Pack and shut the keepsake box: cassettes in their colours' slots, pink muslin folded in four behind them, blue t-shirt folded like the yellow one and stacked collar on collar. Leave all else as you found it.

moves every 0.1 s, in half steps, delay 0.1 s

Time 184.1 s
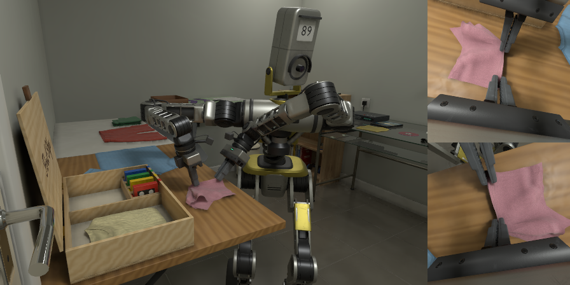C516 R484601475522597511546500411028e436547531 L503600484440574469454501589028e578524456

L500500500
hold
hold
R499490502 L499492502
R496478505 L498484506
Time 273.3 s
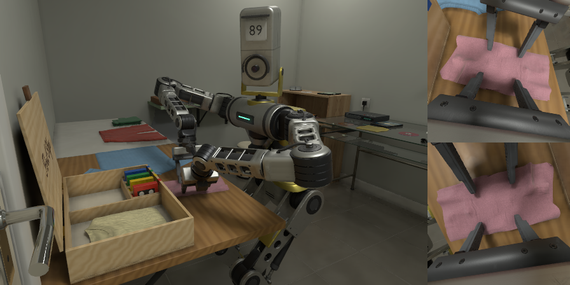C516 R478605488509596474404500470066e446526564 L483604470480574564595500530066e553553394

R500504500
L500508500
R499504502500500500495 L500508500498500499495
R499506502
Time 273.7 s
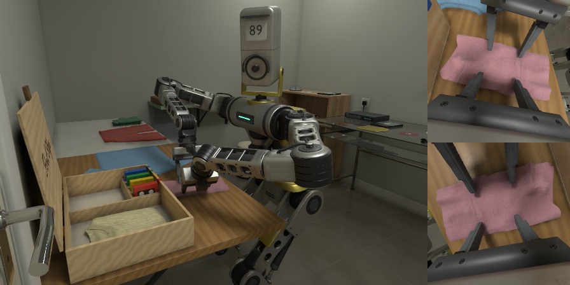C516 R478605488508596473405500470065e446526564 L483604470479574564595500530061e553553394

hold
hold
R500504500500500500495 L500508500500500500496
hold
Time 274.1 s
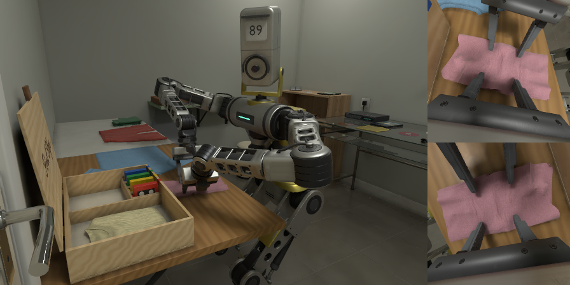C516 R478605488508596473405500470057e445526564 L483604470479574564595500530058e553554394

R498506499
hold
R499506502503500499496 L500508500498500499495
hold
R500504500500500500500
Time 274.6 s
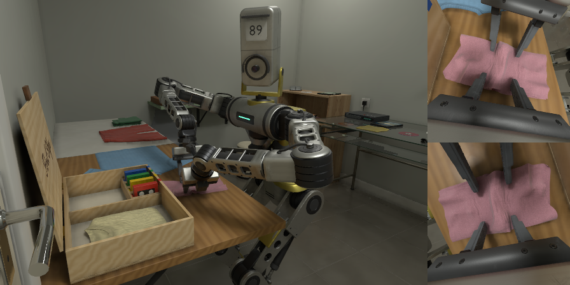C516 R478605488509596473405500470053e445526564 L483604470479574564595501530053e553554394

R500506500
R500506500500500500496 L500506500498500499496
hold
L500508500
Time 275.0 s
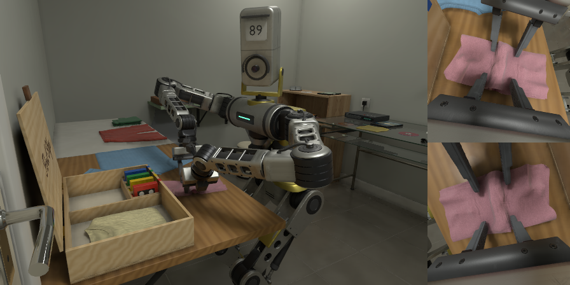C516 R478605488508596473405500470049e445526564 L483604470479574564595501530050e553553394

hold
R499506502503500499496 L500508500500500500495
hold
hold
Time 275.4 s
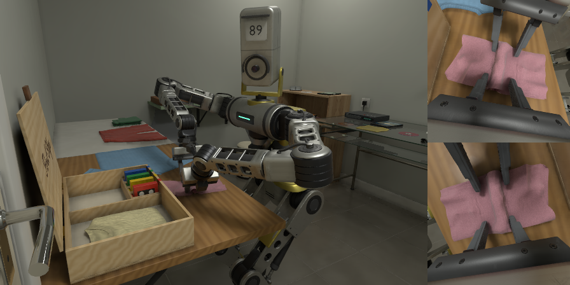C516 R478605488509596473405500470045e445526564 L483604470479574564595501530045e553554394

R500506500500500500500
R500506500500500500495 L500506500498500499496
L500508500
hold
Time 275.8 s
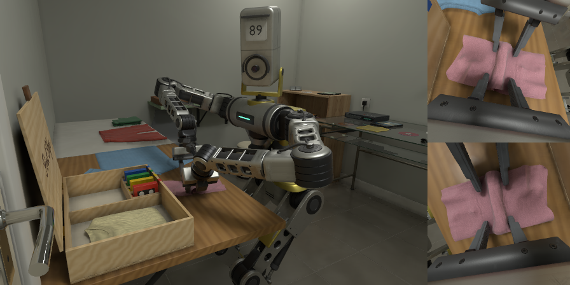C516 R478605488508596473405500470041e445526564 L483604470479574564595501530041e553554394

hold
R497506501502500501496 L500508500499500497495
hold
hold
hold
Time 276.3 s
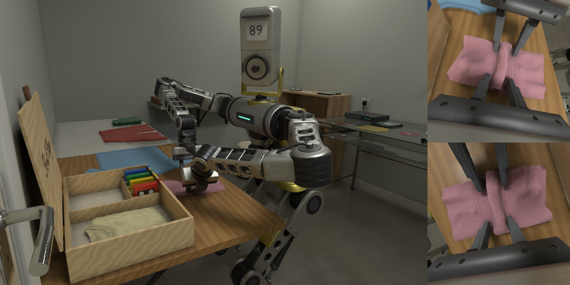C516 R478605488508596473405500470037e445526564 L483604470479574564595500531037e552554394

R500506500501502498496 L500508500500500500496
hold
R499506502500500500500
hold
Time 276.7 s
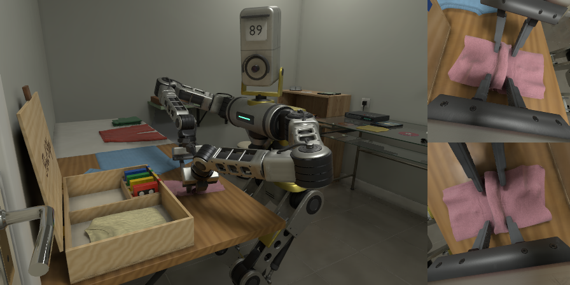C516 R478605488508596473405500470033e445526564 L483604470479574564595501531033e553554394

R500506500502500501495 L500508500498502499496
L500510500
hold
hold
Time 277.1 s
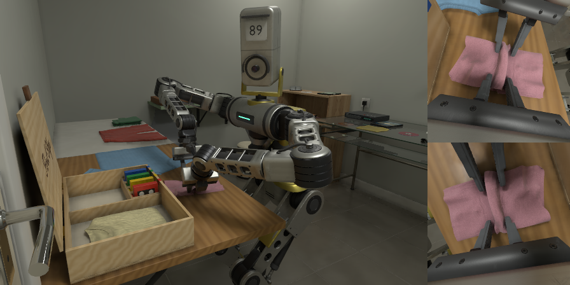C516 R478605488508596473405500470029e445526564 L483604470479574564595501530029e553554394

R500504500501500498496 L500508500499500497495
hold
R498506499
R499506502500500500500
R499506502500500500496 L502510501498500499496
